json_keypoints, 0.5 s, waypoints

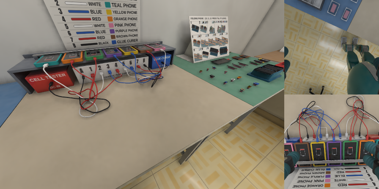R 514 -288 417, 0 0 -100, 34 94 0, 100, tips 0 -59 146, 12 58 146, -12 58 147. L 346 331 490, 0 0 -100, 0 -100 0, 126, tips 0 75 145, 12 -74 147, -12 -74 147. Base. Head -46 39. Camera 168 -61 257, 54 -56 -63, -72 -70 0
{"right": {"points": [515.0, -288.6, 537.4, 493.8, -344.6, 417.4, 534.9, -232.1, 417.4], "thumb": [0.0, -59.0, 145.5], "index": [11.5, 57.7, 146.5], "middle": [-11.5, 57.7, 146.5]}, "left": {"points": [346.1, 330.5, 610.0, 345.9, 257.7, 489.8, 345.9, 403.8, 490.1], "thumb": [0.0, 75.1, 145.4], "index": [11.5, -74.1, 146.5], "middle": [-11.5, -74.1, 146.5]}, "base": [0.0, 0.0, 0.000], "head": [-0.801, 0.682]}

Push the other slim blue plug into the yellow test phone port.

{"right": {"points": [517.3, -276.0, 581.9, 495.6, -331.5, 461.7, 536.8, -218.5, 462.2], "thumb": [0.0, -59.3, 145.8], "index": [11.5, 58.1, 146.4], "middle": [-11.5, 57.5, 146.8]}, "left": {"points": [346.0, 330.4, 610.3, 346.0, 257.5, 490.2, 346.0, 403.6, 490.4]}, "head": [-0.798, 0.682]}
